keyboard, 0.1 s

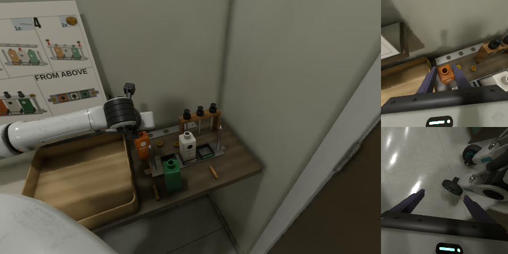R 160 884 -428, -29 94 20, 11 -18 98, 128. L -186 432 495, -12 75 64, 98 0 18, 50. Base. Head 32 40. Camera 1368, 0 64 77, 100 0 0

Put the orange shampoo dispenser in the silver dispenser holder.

L> x40
